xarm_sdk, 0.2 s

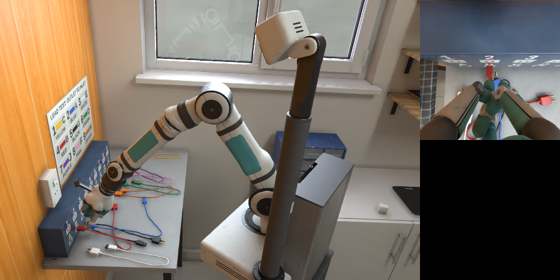R 599 323 93, 44 33 -84, -18 -88 -44, 22, tips 0 24 110, -22 9 81, 15 20 147, 4 -8 128, -24 -7 146. Base. Camera -285 825 944, 51 -71 -48, -80 -60 5
arm.set_servo_cartesian([599.2, 323.0, 93.1, -152.3, -18.8, -21.3])
arm.set_gripper_position(120)
arm.move_thumb(0.0, 23.5, 109.8)
arm.move_index(-22.5, 9.0, 81.2)
arm.move_middle(14.8, 19.9, 146.9)
arm.move_ring(4.4, -8.0, 128.3)
arm.move_little(-23.5, -7.0, 146.0)
base.move(0.0, 0.0, 0.0)

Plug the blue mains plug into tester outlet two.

arm.set_servo_cartesian([600.5, 319.4, 91.1, -151.2, -18.0, -21.2])
arm.set_gripper_position(154)
arm.move_thumb(0.0, 28.2, 100.4)
arm.move_index(-19.5, 6.9, 93.6)
arm.move_middle(14.6, 20.5, 147.0)
arm.move_ring(9.0, -11.8, 121.9)
arm.move_little(-24.1, -7.0, 145.8)
base.move(-0.2, -0.1, 0.0)
